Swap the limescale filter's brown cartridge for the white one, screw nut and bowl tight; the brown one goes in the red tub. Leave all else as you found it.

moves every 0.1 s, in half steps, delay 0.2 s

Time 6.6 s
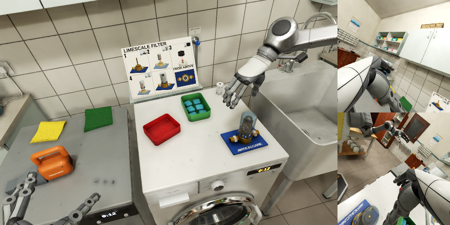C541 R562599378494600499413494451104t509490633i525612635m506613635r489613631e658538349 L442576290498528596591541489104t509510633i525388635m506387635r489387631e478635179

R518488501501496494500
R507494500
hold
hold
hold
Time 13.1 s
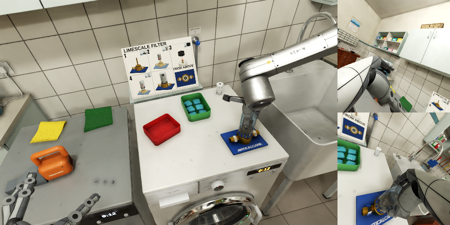C541 R568629379501600500532500595050t513518634i525582635m506585635r489579631e636534347 L442576290499528596591541489104t509510633i525388635m506387635r489387631e478635180

R501498498501434503500t500508499i500497499m500498499
R500498500501474503500t500501500i500501500m500501500
Rt500500499r500501500
Rt500501500i500501500m500501500r500502500
R503498499499502502500t500501500i500502500m500502500
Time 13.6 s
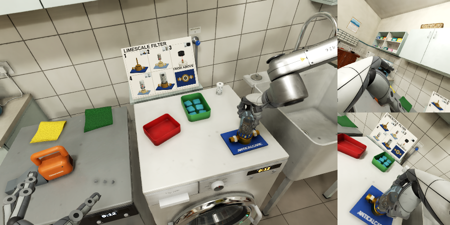C541 R568629379501600500472500596053t513515634i525583635m506585635r489579631e650535348 L442576290498529596591541489104t509510633i525388635m506387635r489387631e478635179

Rt500499500i500504500m500504500r500504500
Rt499495500i500507500m500506500r500508500
Rm500504500r500509500
Rt500497500i500503500m500501500
Rt500501500
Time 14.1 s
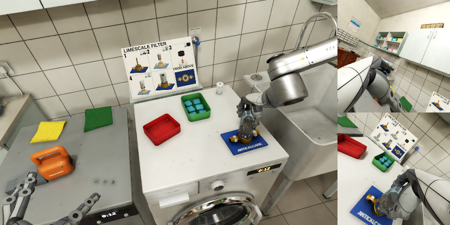C541 R568629379500600500473500596059t512513634i525587635m506589635r489584631e650535348 L442576290498529596591541489104t509510633i525388635m506387635r489387631e478635179

hold
R503498499500522500500
R502498501500556500500
R501498503500580500500e418492493
R501498503500588500500
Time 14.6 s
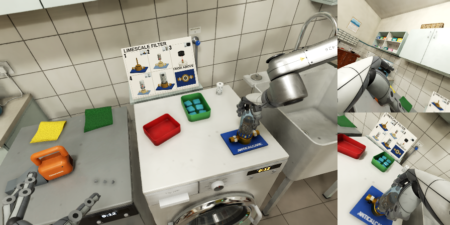C541 R568629379500600500483500599063t512511634i525590635m506590635r489591631e646534348 L442576290498529596591541489104t509510633i525388635m506387635r489387631e478635179

R503498502501588498500
R506498501501588498500
R506498501501588498500
R506500501501588498500
R504500500501588498500e441532502
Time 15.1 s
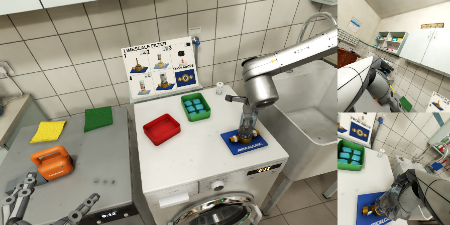C541 R568629380499600500557501582063t512511634i525590635m506590635r489591631e627537347 L442577290498529596591541489104t509510633i525388635m506387635r489387631e478635179

R505498499500588500500
R507498500500588500500
R507498500498588499500
R505500499498588499500
R506500497500586500500
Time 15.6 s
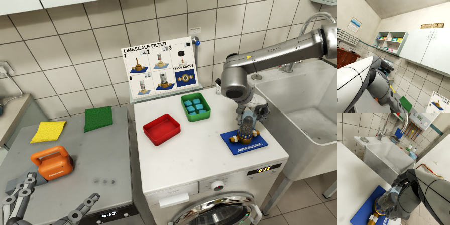C541 R569628381499600501599500516063t512511634i525590635m506590635r489591631e617546349 L442577290498529596591541489104t509510633i525388635m506387635r489387631e478635179

R508500495500586500500
R508500495500588500500
R505500496500588500500e511538516
R505500496500586500500
R505498496499586502500
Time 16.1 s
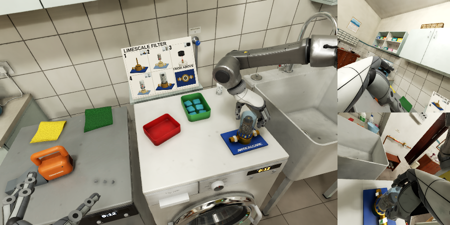C541 R570629380500600501581500441063t512511634i525590635m506590635r489591631e617557353 L442576290498529596591541489104t509510633i525388635m506387635r489387631e478635179

R506498494499588502500
R504498493499588502500
R503498495499588502500
R503498495501588503500e577488508
R501498494501588503500
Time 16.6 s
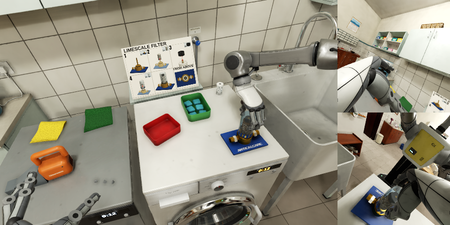C541 R570629379501600500516500401063t512511634i525590635m506590635r489591631e631561358 L442576290498529596591541489104t509510633i525388635m506387635r489387631e478635179

R501498494501588503500
R500498496501588503500t500501500
R500498496501588503500t501504500i500496500m500496500r500496500
R499496495500588504500t501505500i500495500m500495500r500495500
R500496496500566504500t501505500i500495500r500495500
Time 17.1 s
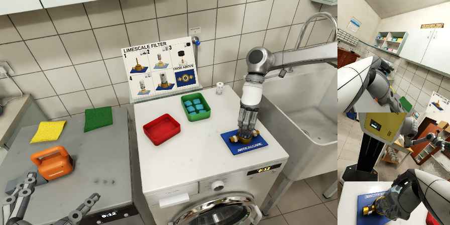C541 R570629378502600500440501420062t512512634i525590635m506590635r489591631e652555357 L442576290499528596591541489104t509510633i525388635m506387635r489387631e478635179

R502496497501532503500t500499500i500495500m500495500r500495500
R501498498t500499500i500495500m500495500r500495500
Ri500495500m501500500r500495500
Rt500501500i500499500m501500500r500495500
Rt501511499i499497499m500498499
